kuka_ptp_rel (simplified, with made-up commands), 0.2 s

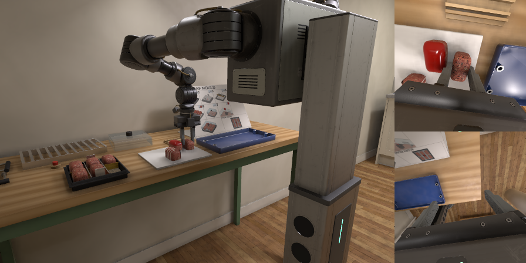R joints -29 127 23 115 -65 24 137, 427 -467 1163, 0 0 -100, 0 -100 0, 110. L joints 88 15 -113 107 -68 -9 -9, 445 113 923, 0 0 -100, -18 -98 0, 37. Torso joints 837. Base. Camera -410 699 1237, 77 -58 -25, -60 -80 -2

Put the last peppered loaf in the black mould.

L: GRIP(34.5)
